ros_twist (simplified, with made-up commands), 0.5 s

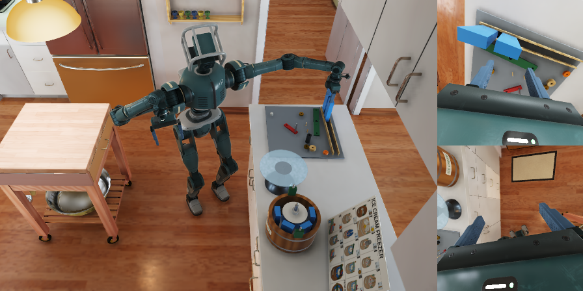R 388 -380 373, 42 0 -91, -32 -94 -15, 110. L 406 663 208, 0 0 -100, 89 -46 0, 64. Base. Camera 1455 -741 1507, -59 35 -73, 51 86 0

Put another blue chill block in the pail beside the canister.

right_twist: {linear: {x: 0.000, y: 0.000, z: 0.000}, angular: {x: 0.00, y: 0.00, z: 0.00}}
right_gripper: {position: 0.110}
left_twist: {linear: {x: 0.000, y: 0.000, z: 0.000}, angular: {x: 0.00, y: 0.00, z: 0.00}}
left_gripper: {position: 0.064}
cmd_vel: {linear: {x: 0.004, y: -0.002}, angular: {z: -0.004}}
